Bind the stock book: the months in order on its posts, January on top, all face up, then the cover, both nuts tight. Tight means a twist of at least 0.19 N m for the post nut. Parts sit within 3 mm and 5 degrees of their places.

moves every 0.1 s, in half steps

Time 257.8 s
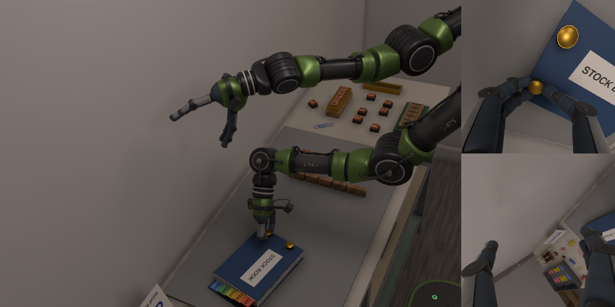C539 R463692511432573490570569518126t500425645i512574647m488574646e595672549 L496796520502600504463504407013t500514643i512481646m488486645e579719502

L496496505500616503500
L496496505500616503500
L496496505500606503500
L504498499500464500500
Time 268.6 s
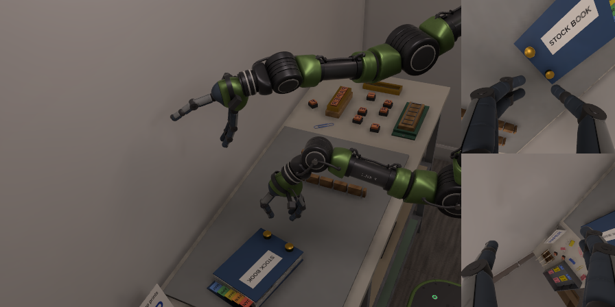C539 R464691511432572490570569518126t500425645i512574647m488574646e595672549 L509774516487599506401488495040t500529645i512472646m488472646e614734487

hold
hold
hold
hold
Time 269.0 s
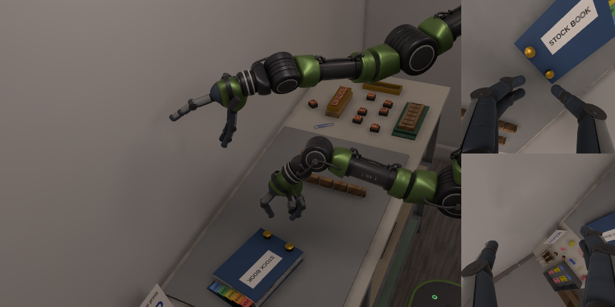C539 R463692512432573490570569518126t500425645i512574647m488574646e595672549 L509774516488599505401488495040t500529645i512472646m488472646e615734487

hold
hold
hold
hold
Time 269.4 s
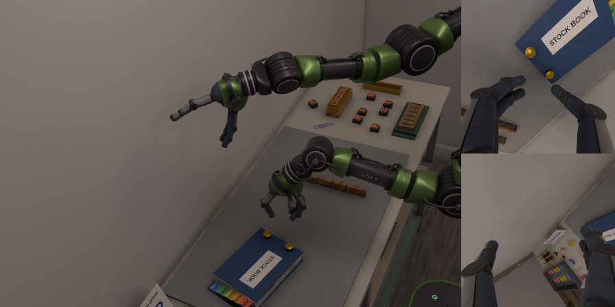C539 R463692511432573490570569518126t500425645i512574647m488574646e595672549 L509774516488599505401488495040t500529645i512472646m488472646e615734487

hold
hold
hold
hold
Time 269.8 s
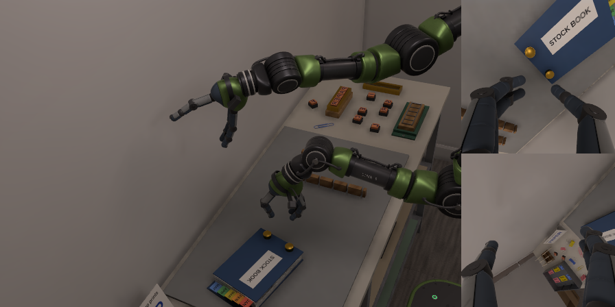C539 R463692511432573490570569518126t500425645i512574647m488574646e595672549 L509774516488599505401488495040t500529645i512472646m488472646e615734487

hold
hold
hold
hold
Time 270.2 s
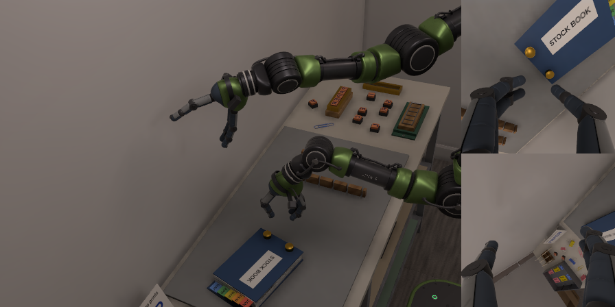C539 R463692511432573490570569518126t500425645i512574647m488574646e595672549 L509774516488599505401488495040t500529645i512472646m488472646e615734487

done
